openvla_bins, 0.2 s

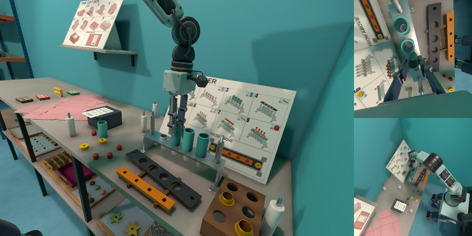R -2 30 528, -8 92 39, -56 28 -78, 34. Base. Camera 1165, 8 -92 -39

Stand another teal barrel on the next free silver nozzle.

128 128 128 128 128 128 87 128 128 128
